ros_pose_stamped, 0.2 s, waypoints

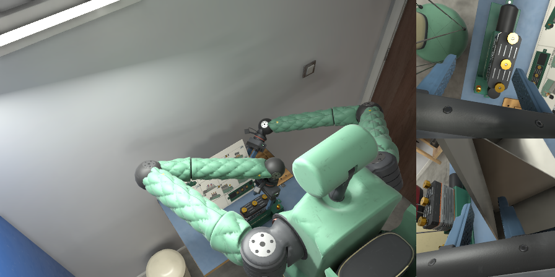R 667 -128 157, -28 82 -50, 87 0 -50, 35. L 384 -1 274, 0 27 -96, 100 0 0, 79. Base. Camera -205 496 1636, 58 -28 -76, -53 -84 -10
right_pose: {position: {x: 0.6675, y: -0.1280, z: 0.1568}, orientation: {x: -0.691, y: -0.521, z: -0.156, w: 0.477}}
right_gripper: {position: 0.0349}
left_pose: {position: {x: 0.3842, y: -0.0006, z: 0.2743}, orientation: {x: -0.701, y: -0.699, z: -0.098, w: 0.096}}
left_gripper: {position: 0.0794}
base: {forward: 0.0000, left: 0.0000, turn_left: 0.000}

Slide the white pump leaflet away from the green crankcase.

right_pose: {position: {x: 0.6754, y: -0.1519, z: 0.1715}, orientation: {x: -0.691, y: -0.521, z: -0.157, w: 0.476}}
right_gripper: {position: 0.0409}
left_pose: {position: {x: 0.3842, y: -0.0011, z: 0.2743}, orientation: {x: -0.701, y: -0.700, z: -0.098, w: 0.097}}
base: {forward: 0.0004, left: 0.0000, turn_left: 0.000}
